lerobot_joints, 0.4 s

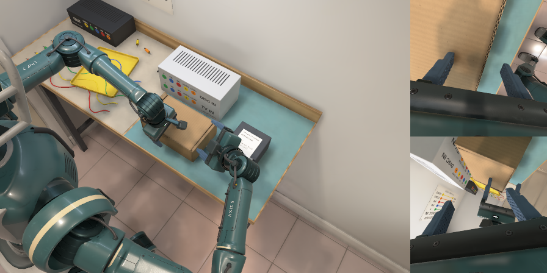R joints 49 67 -49 104 -57 52 78, 483 -201 172, 27 83 -49, -78 -11 -62, 90. L joints 91 5 -100 92 -102 81 6, 443 -48 77, 21 4 -98, -97 -13 -22, 81. Torso joints 378. Base. Camera 95 -535 1002, 39 35 -85, 68 -74 1
{"right_j1.pos": 48.6, "right_j2.pos": 67.2, "right_j3.pos": -49.4, "right_j4.pos": 103.6, "right_j5.pos": -57.0, "right_j6.pos": 52.5, "right_j7.pos": 78.4, "right_grip.pos": 82, "left_j1.pos": 90.8, "left_j2.pos": 5.3, "left_j3.pos": -100.1, "left_j4.pos": 91.7, "left_j5.pos": -102.0, "left_j6.pos": 81.4, "left_j7.pos": 6.2, "left_grip.pos": 73, "t1.pos": 378.4, "forward.pos": 0.0, "left.pos": 0.0, "turn_left.pos": 0.0}

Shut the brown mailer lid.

{"right_j1.pos": 49.4, "right_j2.pos": 67.7, "right_j3.pos": -50.1, "right_j4.pos": 104.3, "right_j5.pos": -58.9, "right_j6.pos": 52.1, "right_j7.pos": 80.3, "right_grip.pos": 46, "left_j1.pos": 91.5, "left_j2.pos": 5.4, "left_j3.pos": -99.1, "left_j4.pos": 91.6, "left_j5.pos": -100.3, "left_j6.pos": 82.3, "left_j7.pos": 5.4, "left_grip.pos": 73, "t1.pos": 378.2, "forward.pos": 0.0, "left.pos": -0.1, "turn_left.pos": 0.0}
